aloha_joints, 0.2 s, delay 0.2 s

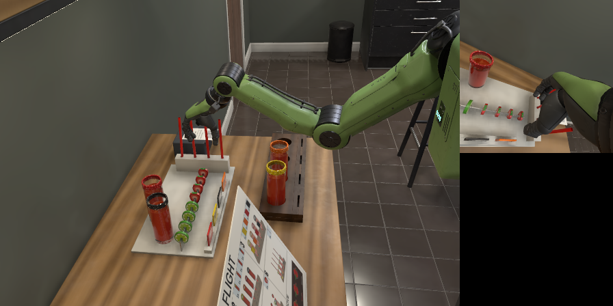R joints 38 14 82 -86 11, 650 -306 1032, -5 -8 -100, 95 -31 -2, 63, tips 15 7 125, 24 85 125, 6 86 125, -10 40 66. Torso joints 812. Base. Camera 356 678 1644, 18 -82 -55, -98 -18 -6
[0.662, 0.253, 1.427, -1.503, 0.194, 0.66, 0.015, 0.007, 0.125, 0.024, 0.085, 0.125, 0.006, 0.086, 0.125, -0.010, 0.040, 0.066, 0.812, 0.000, 0.000, 0.000]

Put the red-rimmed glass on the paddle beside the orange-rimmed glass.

[0.872, 0.177, 1.023, -1.259, 0.024, 0.66, 0.015, 0.007, 0.125, 0.024, 0.085, 0.125, 0.006, 0.086, 0.125, -0.010, 0.040, 0.066, 0.812, 0.000, 0.000, 0.000]
